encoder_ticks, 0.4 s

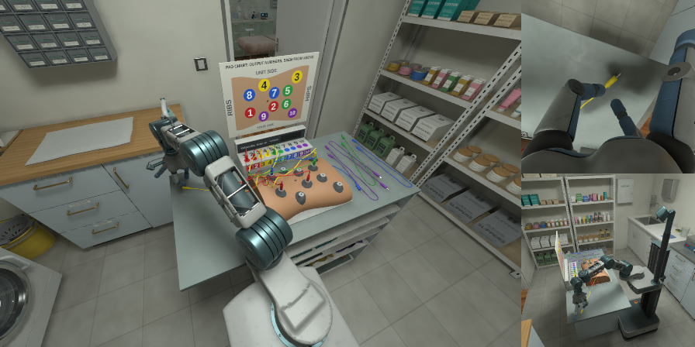R joints -13 -9 46 62 0 72 49, 681 229 945, 0 0 -100, 89 -46 0, 20, tips 0 -20 158, 124 0 138, 0 20 157, -124 0 138. Torso joints 595. Base. Camera 15 132 1569, 65 -27 -71, -38 -93 0
1896,1943,2575,2751,2052,2866,2611,20,0,-20,158,124,0,138,0,20,157,-124,0,138,595,0,0,2048

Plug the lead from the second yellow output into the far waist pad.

1888,1941,2634,2757,2056,2799,2616,20,0,-20,158,124,0,138,0,20,157,-123,0,138,595,0,0,2048
